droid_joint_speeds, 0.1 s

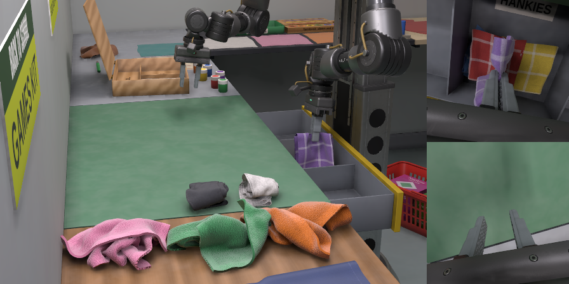R joints 0 18 -36 112 56 -100 -95, 377 -242 881, 14 -3 -99, 97 -21 14, 36. L joints 10 33 -89 113 -27 -86 103, 147 175 797, 15 11 -98, -21 -97 -14, 3. Torso joints 932. Base. Camera 1090 1719 1437, -35 -87 -34, -92 38 -1

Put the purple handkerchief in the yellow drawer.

[0.00, -0.01, 0.02, -0.02, 0.00, 0.00, -0.03, 0.67, -0.08, -0.24, 0.05, -0.18, 0.02, -0.18, -0.07, 0.96, 0.000, 0.000, 0.000, 0.00]
